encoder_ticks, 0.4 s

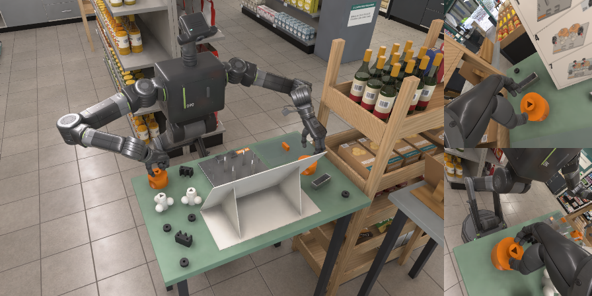R joints 67 78 -63 117 122 -88 -81, 297 -287 67, 0 0 -100, -50 87 0, 37, tips 15 22 124, 23 75 125, 6 75 125, -10 41 65, -21 39 59. L joints 61 57 -41 111 52 -89 46, 515 311 109, 0 -1 -100, -99 -14 0, 47, tips 15 -16 124, 23 -78 125, 6 -78 125, -10 -40 66, -21 -39 60. Torso joints 258. Base. Camera 1319 -508 992, -70 35 -63, 46 89 -1
2816,2932,1334,3381,3440,1045,1122,37,15,22,124,23,75,125,6,75,125,-10,41,65,-21,39,59,2738,2700,1578,3311,2637,1037,2573,47,15,-16,124,23,-78,125,6,-78,125,-10,-40,66,-21,-39,60,258,0,0,2048

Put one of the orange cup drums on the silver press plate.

2805,2931,1329,3381,3430,1056,1114,32,15,21,124,24,68,125,6,68,125,-10,41,66,-21,39,60,2738,2700,1578,3311,2637,1037,2573,48,15,-16,124,23,-79,125,6,-78,125,-10,-40,65,-21,-39,59,258,0,0,2048
